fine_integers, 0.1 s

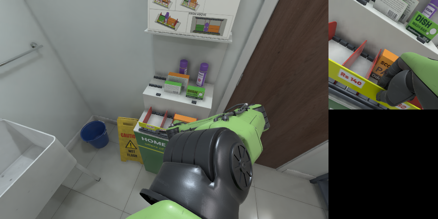R 237 -483 904, 9 -8 -99, 13 -99 9, 0, tips 15 40 125, 25 52 126, 6 53 125, -11 43 56. Base. Head -62 48. Camera 87 -70 1592, 32 -59 -74, -88 -47 0
23702,-48252,90412,30423,2063,1214,0,1533,3981,12460,2451,5233,12588,639,5306,12518,-1066,4334,5564,0,0,0,-10808,8369

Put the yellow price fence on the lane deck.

23706,-48287,88595,30355,2069,1264,16,1858,5772,11762,2215,4423,12278,546,4614,12136,-1064,4337,5557,-2,0,-2,-10787,8370
